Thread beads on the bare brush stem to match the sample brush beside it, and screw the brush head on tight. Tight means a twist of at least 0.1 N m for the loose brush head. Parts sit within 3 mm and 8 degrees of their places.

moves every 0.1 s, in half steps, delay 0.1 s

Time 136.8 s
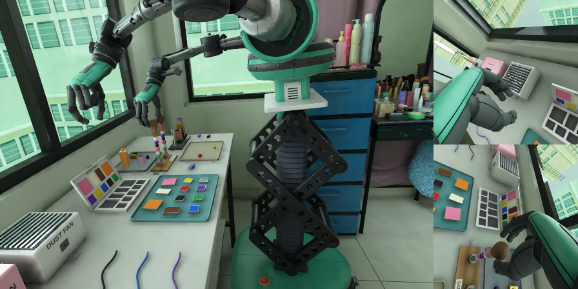C520 R434553480500600501454501411040t515519624i524575626m506575625r490540566l479539560e495490567 L418531408500600500565500576024t515473625i524433626m506433625r490460566l479461560e496473368

R500500500499404497500e486562441
R500500500499396497500
R498502499499390497500i500499500m500499500
R499496497498414499500t500504501i500494500m500495500
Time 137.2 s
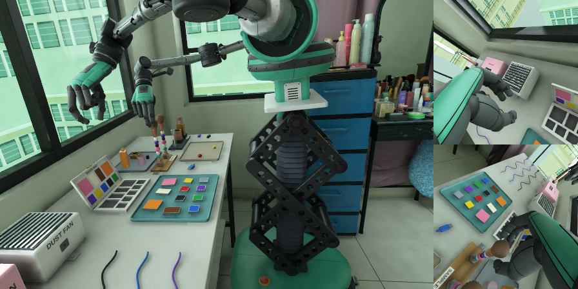C520 R434553480500600500519500402040t515519624i524575626m506575625r490540566l479539560e492501555 L418531408500600500565500576024t515473625i524433626m506433625r490460566l479461560e496473368

hold
R501498503502494501500t500504500i500494500m500495500
R500498504502506501500t500506500i500496500m500495500
R498500504502536501500t501505499i499497499m500498499l500500499
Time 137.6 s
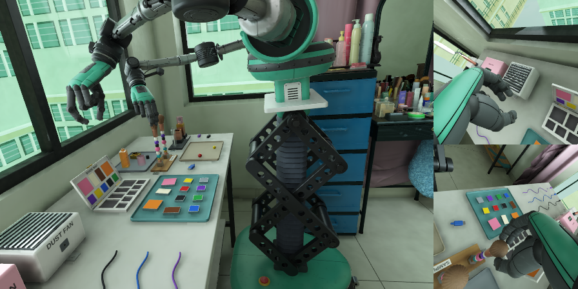C520 R434552480500600499545499411030t515523625i524568626m506569625r490540566l479539560e489500543 L418531408500600500565500576024t515473625i524433626m506433625r490460566l479461560e496473368

R498502499501576503500t501513497i499494498m500495498r500501498l500500498e520502590
R500502500501602503500t502520494i498489497m500492497r500500497l501500497
R504500502499604502500r500500497
R504500500499600502500t503519495i498487497m500493498r500500497l501501497
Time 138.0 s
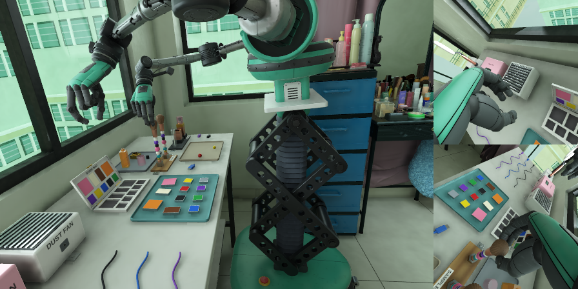C520 R433553480500600500494500400024t514527624i524568625m506564624r490540564l479539557e492500557 L418531408500600500565500576024t515473625i524433626m506433625r490460566l479461560e496473368

R503498499499594502500t504517495m500494498r500500497
R502498496499590502500t504515496i499490498m500495499r500500497l500500498
R499498497499590502500t504513497i499492498m499497499r500500497l500500498
R499498497499592502500t503511497i499493498m499498499l500500498
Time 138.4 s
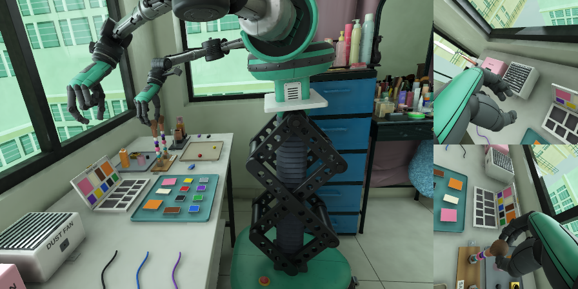C520 R434553480500600500435500424024t514527624i524567626m507564624r490540560l479540555e496495567 L418531408500600500565500576024t515473625i524433626m506433625r490460566l479461560e496473368

R499496497499596502500t502508498i499494498m500499499r500501497l500501498
R500496496501604503500t502507499i499495499m501500500l500501498
R500494496501614503500t502506499i499493499e473510431
R500494496501618503500t502508499m500499500r499501499l500501499
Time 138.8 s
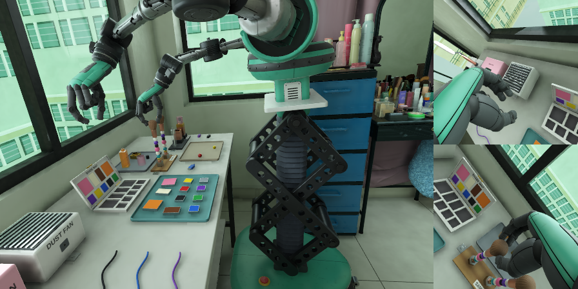C520 R434553480501600499402501482025t514527624i524568626m506564624r490541557l479541552e494495563 L418531408500600500565500576024t515473625i524433626m506433625r490460566l479461560e496473368

R499494497501620503500t502507498e474512400
R501496498502620501500t502507499i499494499r500502499
R503496499502620501500t502505499i499495499r500501500l500500501e488516385
R505498498501618498500t502503500i500496499m500501500r500500502l500499502e495504384
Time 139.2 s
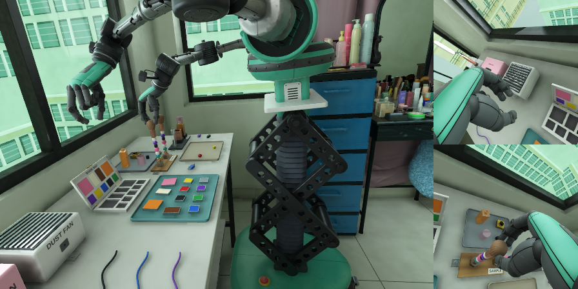C520 R434553480500600499420500561023t514527624i524567626m506564624r490542556l478541551e489498545 L418531408500600500565500576024t515473625i524433626m506433625r490460566l479461560e496473368

R505498498501610498500t502502500i500497499e501488392
R503498499503570499500t500501500i500499500m500500501r500500499l501500500
R503498499502524501500t500500499i500501500m500499500l500501499
R502498501500498500500t500499500i499502500m500501500
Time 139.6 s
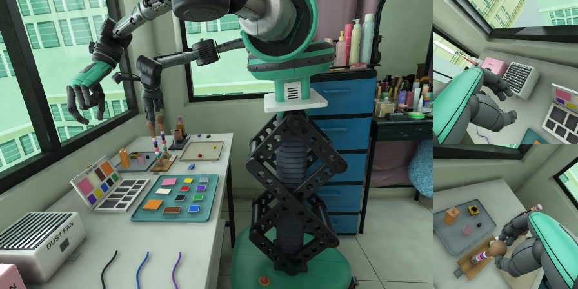C520 R434553479500600500470500595025t514526625i524567626m506565625r490542558l478541553e488498525 L418531408500600500565500576024t515473625i524433626m506433625r490460566l479461560e496472368

R501500503500486500500t500498500i499502500m500502500l500500499
R499500502501450498500t500497500i500503500m500504500
R500500500501410498500t500495500i500506500m500507500r500499502l500500501e494480585
R499500502501388498500t501494500i500506499m500508500r500497503l500499502
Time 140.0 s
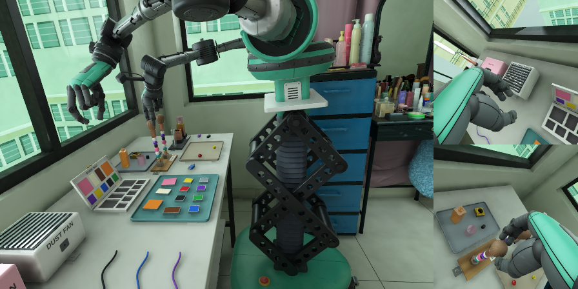C520 R434553479500600500449500586030t514524624i524570626m506567625r490542556l478541551e488497529 L418531408500600500565500576024t515473625i524433626m506433625r490460566l479461560e496472368

R501500503501384498500t501496500r500499506l501498505e507472610
R501500503499382497500l501499503
R501502503499382497500r500499503e523480602
R499502502499382497500r500500502l500500502
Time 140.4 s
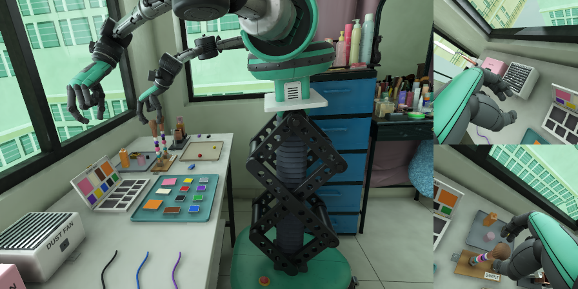C520 R434553480501600500402501521041t515519624i524575625m506574625r490541562l478540556e489492550 L418531408500600500565500576024t515473625i524433626m506433625r490460566l479461560e496472368

R499502502499384497500r500500502
R499500502498394499500i500499500r500500502e521484554
R498502504498406499500r500500502l500500502
R499500502499414497500r500500502
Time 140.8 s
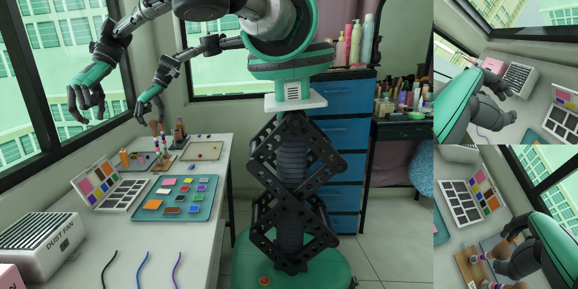C520 R435553480500600501416501446041t515519624i524575625m506574625r490540565l478540558e494490565 L418531408500600500565500576024t515473625i524433626m506433625r490460566l479461560e496473368

R497500501499416497500
R497498501498418499500l501500501
R497500501496416498500
R498498499498410499500e489558453
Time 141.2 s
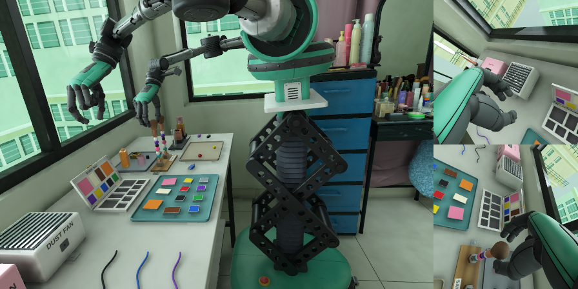C520 R434553480500600500459500409041t515519624i524575625m506574625r490540566l479539559e495491566 L418531408500600500565500576024t515473625i524433626m506433625r490460566l479461560e496473368

R501498498499402497500
R501500498499394497500
R500500500499394497500t500503500i500498500m500498500
R501498498498434499500t500505500i500496500m500496500
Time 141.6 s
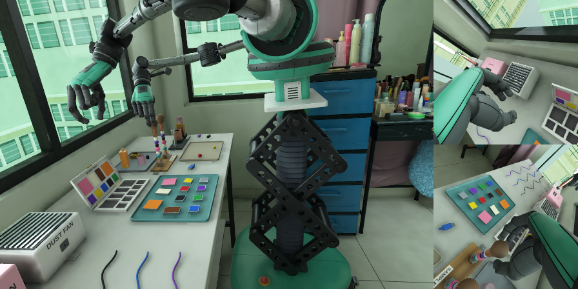C520 R434553480500600499527499404040t515519624i524574625m506574625r490540566l479539559e491500553 L418531408500600500565500576024t515473625i524433626m506433625r490460566l479461560e496472368

R500496500500480500500
Rt500504500i500496500m500496500
Rt500504500i500496500m500496500
R500500500t500504500i500496500m500496500
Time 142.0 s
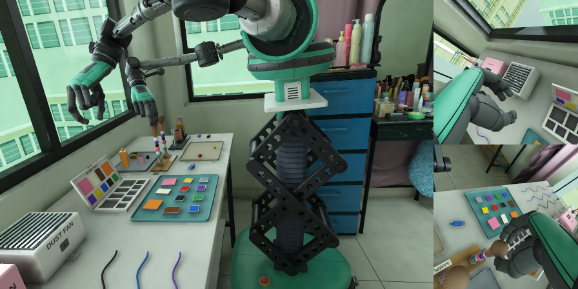C520 R434552480501600499543499410031t515524624i524570625m506570625r490540566l479539559e489500544 L418531408500600500565500576024t515473625i524433626m506433625r490460566l479461560e496472368

Rt500504499i500499500m500499500
Rt501512497i499495499m500496499r500500497l500500498
Rt502520494i499491497m500493497
Rt502520494i499489497m500492497r500500497l501500497
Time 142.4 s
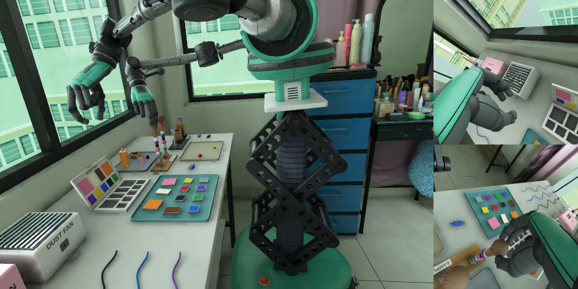C520 R433552480500600499543499410025t515528624i524569625m506566625r490540565l479540558e489500544 L418531408500600500565500576024t515473625i524433626m506433625r490460566l479461560e496472368

Rt502520494i499487497m499492497r500500497
R502500501500506500500t501512497i499490498m500496499r500500497l501500498
R501500503502514501500r500500497l500500498
R500502504502536501500t502510498i498491498m500498500r500500497l500500498
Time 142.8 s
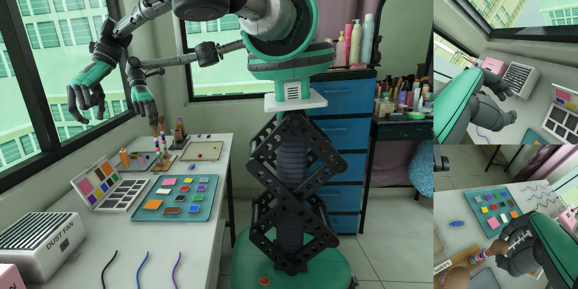C520 R434552480500600499541499409023t514529624i524569625m506565624r490540561l479540556e489500544 L418531408500600500565500576024t515473625i524433626m506433625r490460566l479461560e496472368

R500502504501564503500t502509498i498492498m500498500l500500498
R501502503499586502500t502508498i498494499m500499500r500501497l500501498e526498593
R502502501499596502500l500501498
R502502501499598502500l500501498
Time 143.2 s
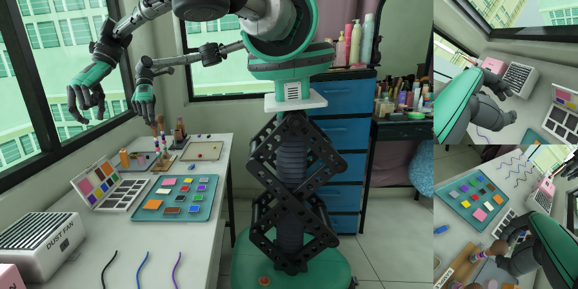C520 R434552480500600500496500400024t514528624i524569625m506565624r491540558l479540553e492500557 L418531408500600500565500576024t515473625i524433626m506433625r490460566l479461560e496473368

R503502499499594502500t502508498r499501499
R501502498499590502500t502507499l500501499
R501502498501590503500r499501499
R500500500501592503500m500499500r500501499
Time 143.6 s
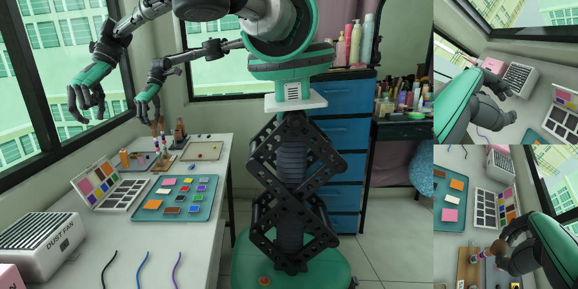C520 R434552480501600499436500423024t514528624i524569626m506565624r490541557l478541551e496495568 L418531408500600500565500576024t515473625i524433626m506433625r490460566l479461560e496473368

R498498499501596503500t502506498i499495499m500501500r500502499
R499498497499604502500t502505499i500496499
R499498497501612503500t502504499r500501500
R499496497501616503500t502506499i499494499m500499500r500500501l500500501e472514415
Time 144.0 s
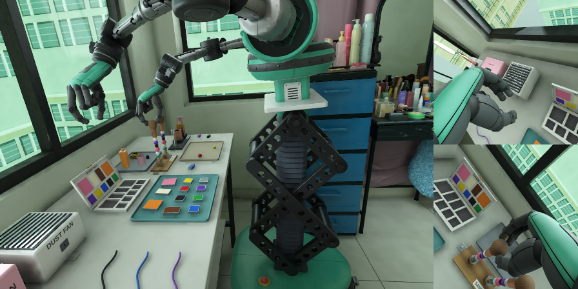C520 R435553480501600499402501481025t514528624i524569626m506566624r490543556l478542551e494495564 L418531408500600500565500576024t515473625i524433626m506433625r490460566l479461560e496473368

R499496497501618503500t503509498i499493498m500498500
R502496496501618503500m500497499e478514391
R504496497502618501500t503510498i499492498m500496499r500500499l500500499
R503496499503618499500t502509498m500497499e492506383
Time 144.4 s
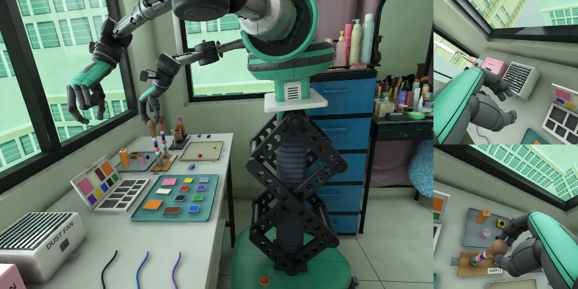C520 R434553480500600498419501559023t515528624i524568625m506564624r490543557l478542552e489498546 L418531408500600500565500576024t515473625i524433626m506433625r490460566l479461560e496472368

R503496499503614499500t502507499i499494499m500499500e499488386
R503496499502574501500t500503500i500498500r500500501l500500501
R503498499502528501500t500499500i500501500m500501500r500500501
R502500501500500500500i500502500m500502500
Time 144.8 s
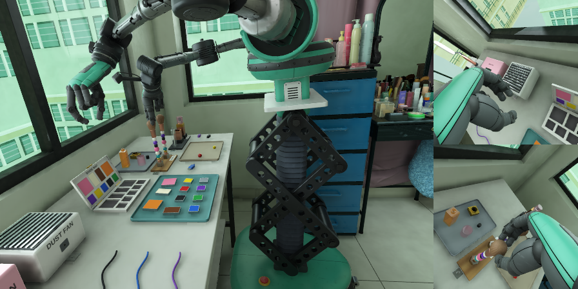C520 R434553480500600499470501595023t515527625i524568626m506564624r490543557l478542551e488498526 L418531408500600500565500576024t515473625i524433626m506433625r490460566l479461560e496472368

R502500501501488498500t500498500i500502500m500503500
R499500502501454498500t500497500i500503500m500503500
R497500501500414500500t500494500i500505500m500506500r500500501e493480582
R499500502500388500500t500494500m500507501r500499504l501499503
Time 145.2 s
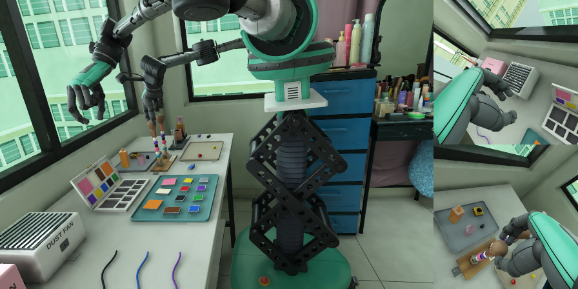C520 R434553480500600500450500587029t515525624i524571626m506567624r490543557l478542552e488498529 L418531408500600500565500576024t515473625i524433626m506433625r490460566l479461560e496472368

R501500503501382498500t500495500m500506501l500499503
R501500503501382498500r500500504l501498505e516476608
R501500503499384497500r500501503l500499503
R499500502499384497500m500501500r500500502e527480591
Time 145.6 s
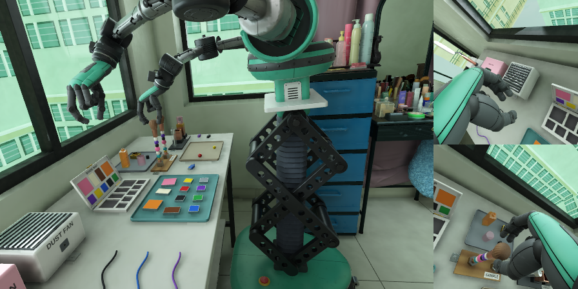C520 R434553480500600500403500523040t514519624i524574626m506574625r490542562l478540556e489493550 L418531408500600500565500576024t515473625i524433626m506433625r490460566l479461560e496473368

R499502502499384497500r500500502l500500502
R499502502498392499500e523486555
R501502503499404497500r500500502l501500501
R499500502499412497500r500499501l501500501
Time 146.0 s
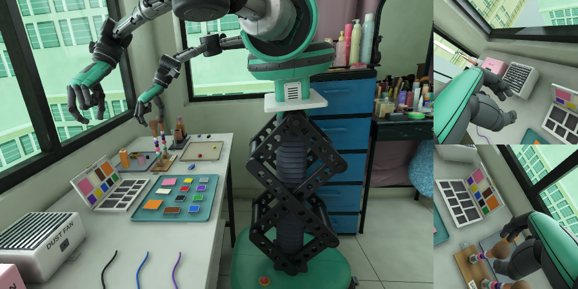C520 R435553480500600500415501448041t514519624i524575626m506575625r490542564l478540559e494489565 L418531408500600500565500576024t515473625i524433626m506433625r490460566l479461560e496473368

R497500501498416499500
R496500500498418499500r500499501l500499501
R498500499499416497500
R500498500499410497500r500499501
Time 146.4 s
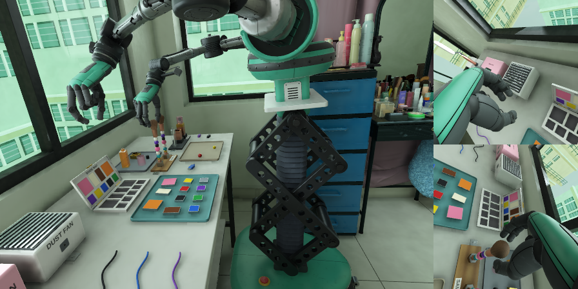C520 R434553481500600501458500409041t514519624i524575626m506575625r490541565l479539560e495491567 L418531408500600500565500576024t515473625i524433626m506433625r490460566l479461560e496472368

R500500500497404496500
R500500500498394499500
R501498498498392499500t501503500i500497500m500498500
R501498498500426500500t501506500i500494500m500495500
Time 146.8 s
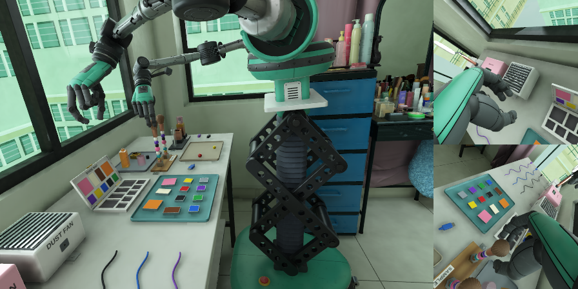C520 R434553481500600499525500403041t515519624i524574626m506575625r490540566l478539560e491499554 L418531408500600500565500576024t515473625i524433626m506433625r490460566l479461560e496472368

R501498498500472500500
R499498502502500501500t500505500i500494500m500495500
R501498503502512501500t500504500i500495500m500495500
R499500502502546501500t500502499i499498499m500499499e510500557
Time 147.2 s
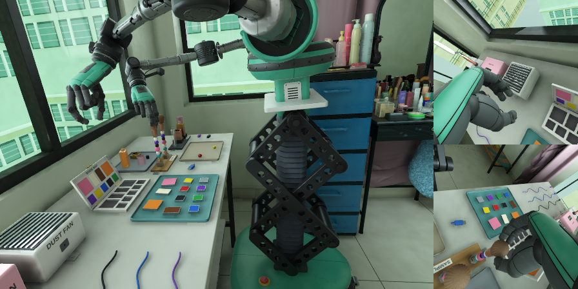C520 R434553480500600499544499410029t515524625i524568626m506569625r490540566l478539560e489499544 L418531408500600500565500576024t515473625i524433626m506433625r490460566l479461560e496472368

R499502502501586503500t501511497i499494498m500497498r500500498l501501498
R502502501499604502500t502519494i498491497m500494497r500500497
R502498501499602502500t503522493i498488497m500492497r500500497l501500497e527472582
R502498501499594502500i498487497m500492498r500500497l501500497
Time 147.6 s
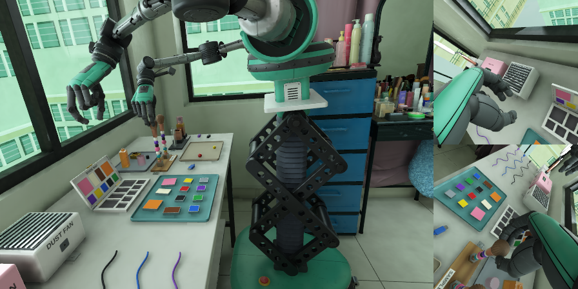C520 R434553481500600500489500401025t514527624i524568625m506566624r490540564l479540558e492498559 L418531408500600500565500576024t515473625i524433626m506433625r490460566l479461560e496473368

R501498498498588504500r500500497
R502498496498584504500t504520494r500500497l500500498
R502498496499586502500i498487496r500500497l500500498e502498505
R501498498500592500500
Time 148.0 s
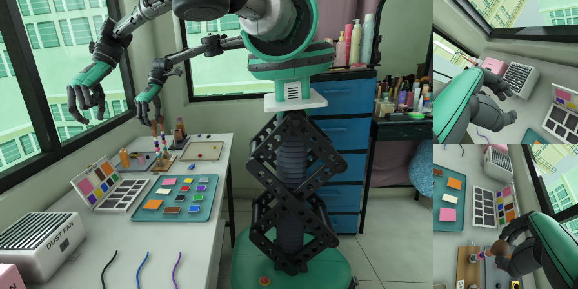C520 R434553480500600500434500424024t514527624i524568626m506565624r490540561l479539555e495490568 L418531408500600500565500576024t515473625i524433626m506433625r490460566l479461560e496472368

R499496497499598502500r500501497l500501498
R499494497498608504500
R499494497498616504500
R499494497499618502500r499501499l500501498e470512412
